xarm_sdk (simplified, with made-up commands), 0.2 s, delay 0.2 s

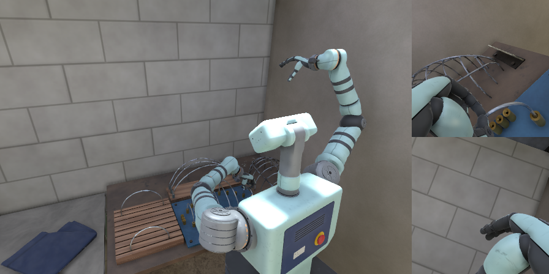R 378 -352 687, 62 35 -70, 78 -28 55, 81, tips 13 -10 103, 18 89 104, 3 90 105. L 411 -225 65, -12 -8 -99, 20 97 -10, 0, tips 15 -33 90, 16 -43 91, 5 -38 53. Base. Camera -331 513 827, 78 -48 -40, -53 -85 0
right.set_servo_cartesian([377.9, -352.4, 687.0, 141.7, -26.7, 89.6])
right.set_gripper_position(850)
right.move_thumb(12.6, -10.3, 103.3)
right.move_index(17.8, 89.0, 104.3)
right.move_middle(3.4, 89.7, 105.3)
left.set_servo_cartesian([410.8, -225.1, 64.7, -174.2, -6.1, 167.8])
left.set_gripper_position(0)
left.move_thumb(14.5, -33.4, 90.0)
left.move_index(16.0, -43.5, 91.5)
left.move_middle(5.1, -37.9, 53.0)
base.move(0.0, 0.0, 0.0)

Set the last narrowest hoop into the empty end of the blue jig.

right.set_servo_cartesian([378.0, -352.3, 687.2, 141.6, -26.6, 89.6])
left.set_servo_cartesian([411.0, -225.3, 56.5, -174.2, -6.1, 167.8])
left.move_thumb(17.7, -51.2, 77.7)
left.move_index(20.4, -26.8, 77.8)
left.move_middle(5.1, -37.4, 53.6)
